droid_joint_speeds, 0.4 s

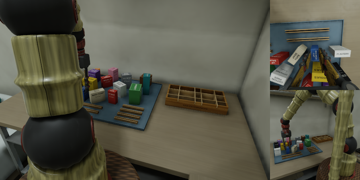R joints -18 13 32 90 0 45 31, 569 174 77, 0 -1 -100, 23 97 -1, 30. Torso joints 143. Base. Camera -209 -159 515, 87 7 -49, 9 -100 1

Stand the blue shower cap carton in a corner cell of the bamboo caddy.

[0.02, -0.11, -0.09, 0.01, 0.02, 0.19, -0.08, 0.80, 0.000, 0.000, 0.000, 0.000]
